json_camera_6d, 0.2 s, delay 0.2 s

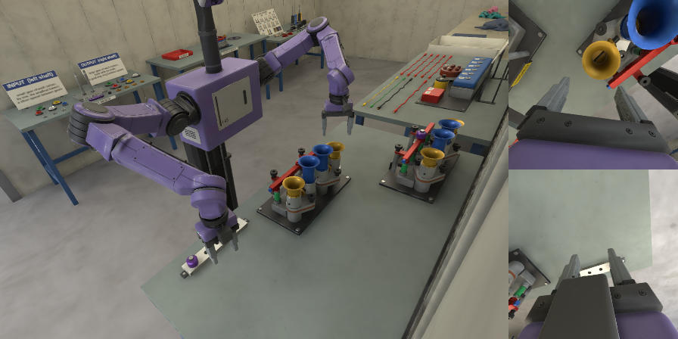R -82 219 768, 10 80 59, -79 42 -44, 54. L 318 -148 1109, 10 81 58, -99 1 16, 84. Base. Camera 781, -10 -80 -59
{"right": {"position": [-0.082, 0.219, 0.768], "rotation": [0.601, 0.424, -0.677, -0.793, 0.423, -0.438], "gripper": 0.054}, "left": {"position": [0.318, -0.148, 1.109], "rotation": [-0.120, 0.587, -0.801, -0.988, 0.012, 0.157], "gripper": 0.084}, "base": [0.000, 0.000, 0.000]}

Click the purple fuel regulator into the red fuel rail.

{"right": {"position": [-0.169, 0.254, 0.845], "rotation": [0.615, 0.416, -0.670, -0.782, 0.431, -0.451], "gripper": 0.054}, "left": {"position": [0.377, -0.150, 1.210], "rotation": [-0.118, 0.597, -0.793, -0.987, 0.014, 0.157], "gripper": 0.084}, "base": [0.000, 0.000, 0.000]}
